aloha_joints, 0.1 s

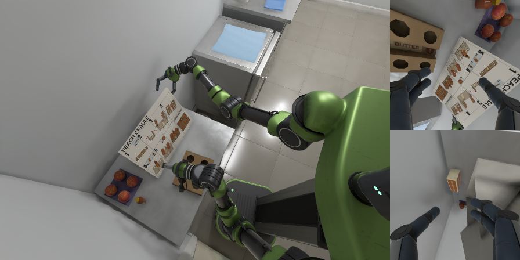R joints 37 47 55 71 -68 157, 744 -465 165, 38 72 -58, -91 18 -37, 56, tips 0 -37 146, 12 36 147, -12 36 147. L joints -39 16 135 -33 -87 -145, 515 -34 232, 48 -24 -85, 88 19 44, 89, tips 0 54 145, 12 -53 146, -12 -53 147. Torso joints 578. Base. Camera 344 136 1036, 15 -41 -90, -96 -26 -4
[-0.684, 0.277, 2.358, -0.572, -1.516, -2.533, 0.71, 0.000, 0.054, 0.145, 0.012, -0.053, 0.146, -0.012, -0.053, 0.147, 0.653, 0.828, 0.959, 1.247, -1.184, 2.737, 0.45, 0.000, -0.037, 0.146, 0.012, 0.036, 0.147, -0.012, 0.036, 0.147, 0.578, 0.000, 0.000, 0.000]

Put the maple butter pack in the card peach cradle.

[-0.684, 0.277, 2.357, -0.572, -1.516, -2.532, 0.71, 0.000, 0.054, 0.145, 0.012, -0.053, 0.146, -0.012, -0.053, 0.147, 0.595, 0.783, 0.863, 1.194, -0.986, 2.838, 0.45, 0.000, -0.037, 0.146, 0.012, 0.036, 0.147, -0.012, 0.036, 0.147, 0.578, 0.000, 0.000, 0.000]
